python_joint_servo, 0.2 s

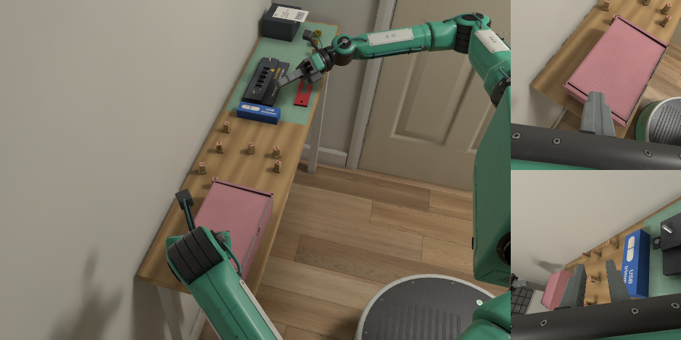R joints 47 76 -56 102 -35 21 -20, 658 -368 114, 71 66 -24, 31 -60 -74, 26. L joints 74 53 -58 94 -79 74 -30, 665 246 173, 25 -59 -76, -92 -39 0, 0. Torso joints 494. Base. Camera 412 739 975, 19 -65 -74, -96 -28 0
right.servo_j([0.828, 1.323, -0.979, 1.776, -0.614, 0.365, -0.341])
right.gripper.move(0.026)
left.servo_j([1.286, 0.931, -1.004, 1.639, -1.380, 1.299, -0.525])
left.gripper.move(0.000)
torso.move(0.494)
base.move(0.000, 0.000, 0.000)

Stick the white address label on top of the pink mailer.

right.servo_j([0.697, 1.367, -0.862, 1.712, -0.414, 0.362, -0.407])
